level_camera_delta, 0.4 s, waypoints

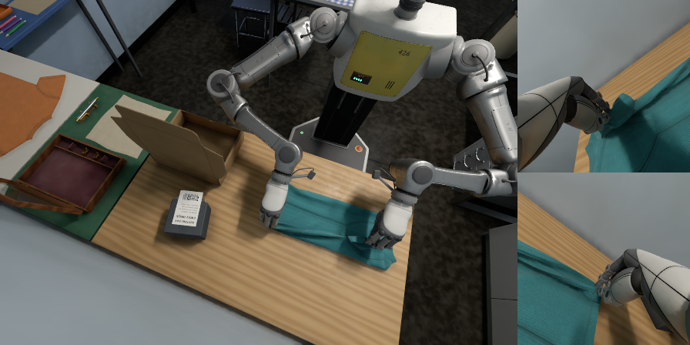R 51 775 188, -12 95 -29, -35 -31 -88, 0, tips 19 51 131, 27 61 136, 6 58 134, -11 54 131. L 358 740 124, -12 95 -29, 35 32 88, 0, tips 19 -53 131, 27 -63 137, 7 -57 135, -11 -53 131. Base. Camera 812, 1 90 43, 100 -1 0

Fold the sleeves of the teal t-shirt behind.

R502505505496500501500t504534478i493472486m500489494r500500500 L506516517496500502500t504467478i493531485m499512494r500500500 B500500500
